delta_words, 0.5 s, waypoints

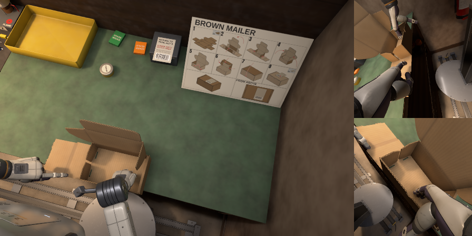R -185 950 49, 2 90 -43, -3 43 90, 96, tips 15 -12 123, 21 106 124, 4 105 125, -13 106 122, -28 104 102. L -493 964 101, -9 99 -6, -98 -10 -19, 0, tips 26 -83 88, 27 -144 96, 5 -40 64, -10 -38 59, -21 -38 54. Base. Camera 1871, 1 94 33, 100 -1 0

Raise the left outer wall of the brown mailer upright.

R right 1 down 9 near 1 tipnear 2t500500500i500500500m499525494r500499500l500500500 L left 11 down 67 near 31 tipaway 5 ccw 9 tipright 9t500500500i500501501m500500500r500501500l501501501 B500500500
